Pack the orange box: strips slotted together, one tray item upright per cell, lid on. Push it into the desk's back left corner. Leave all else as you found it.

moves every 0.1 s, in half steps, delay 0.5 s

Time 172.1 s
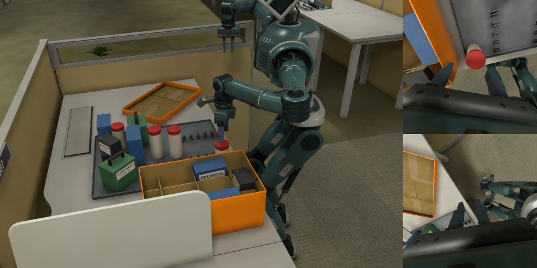C532 R522660695500600500600500495026e561617758 L507692549500600498528502596074e556631493

hold
L500518498502500499500
L500536498
L500544498502500500500
L500544500
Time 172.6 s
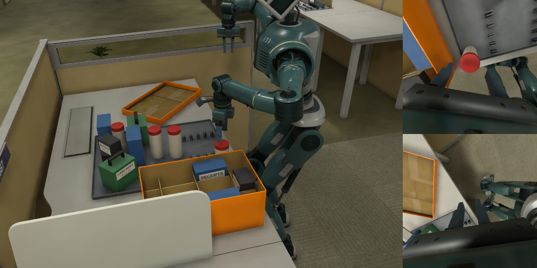C532 R522660695500600500600500495026e562617758 L507693550499600498530502595074e555632493

L500534500
L500522500
L500510500
L500504500
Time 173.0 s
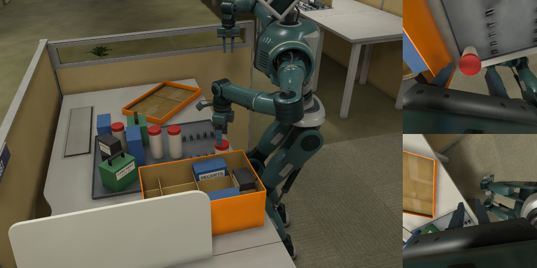C532 R522660695500600500600500495026e562617758 L507699550500600500530500596074e555633493

hold
L500500500500500500495
hold
L500500500500500500495
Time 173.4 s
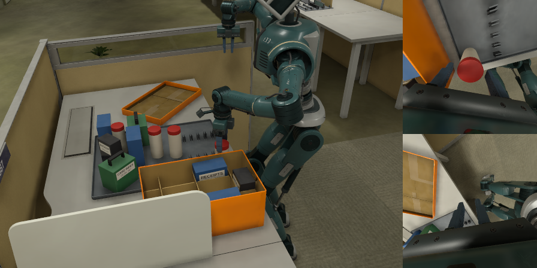C532 R522660695500600500600500495026e562617758 L507704550500600500530500596074e554634493

hold
L500500500500500500495
hold
L500500500500500500495
